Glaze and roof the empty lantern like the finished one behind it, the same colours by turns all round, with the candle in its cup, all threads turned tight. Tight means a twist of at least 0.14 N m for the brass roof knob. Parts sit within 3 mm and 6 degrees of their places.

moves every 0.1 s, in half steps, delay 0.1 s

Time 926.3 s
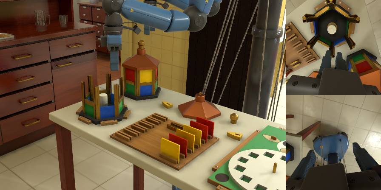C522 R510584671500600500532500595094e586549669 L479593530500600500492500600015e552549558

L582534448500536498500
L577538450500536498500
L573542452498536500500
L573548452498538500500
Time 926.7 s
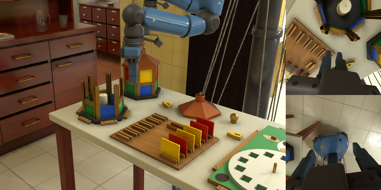C522 R510584671500600500532500595094e586549669 L496601519500600500519500598015e564551560

L577550452500538500500
L579550450500536500500
L577552450498534500500
L577554450498532498500
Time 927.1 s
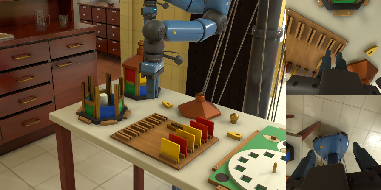C522 R510584671500600500532500595094e586549669 L513612508500600501545500589015e570552564

L577552450498530498500
L573548450498526500500
L561540458498520500500
L545530469500512500500
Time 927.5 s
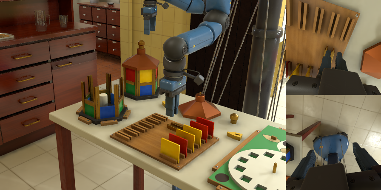C522 R510584671500600500532500595094e586549669 L529623498500600500562500579015e572552564

L527518481500506500500
L510506492
hold
hold
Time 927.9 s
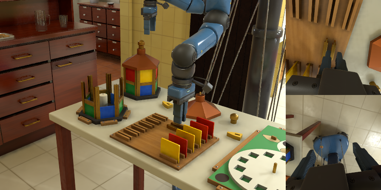C522 R510584671500600500532500595094e586549669 L532625495500600500564500577015e571552563

L500512500498500498500
L500524498
L500526496
L500522496
